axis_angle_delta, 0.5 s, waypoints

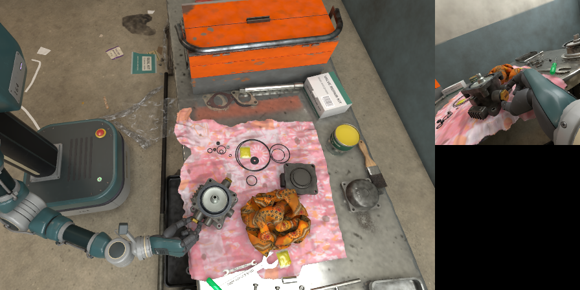R 514 -389 31, 74 59 -33, 67 -66 34, 12, tips 11 28 124, 18 66 125, 7 45 76, -9 41 68, -21 40 61. Camera 553 -514 862, 8 40 -91, 99 -15 2

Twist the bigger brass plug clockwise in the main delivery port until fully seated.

position: -0.1 0.0 0.1; rotation: -0.18 0.80 0.58 0.7; gripper: 2.2; thumb: 0.2 -0.7 0.0; index: -0.2 0.6 0.0; middle: 0.0 0.0 -0.1; ring: 0.0 0.0 -0.1; little: 0.0 0.0 -0.1
